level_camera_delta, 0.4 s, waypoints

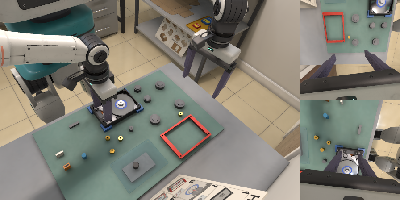R -109 596 417, 0 100 0, -62 0 79, 60. L 211 497 479, 0 100 0, -71 0 70, 112. Base. Camera 634, 7 78 62, 100 -9 0

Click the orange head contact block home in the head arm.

R493459481500483500468 L500500500 B500500500
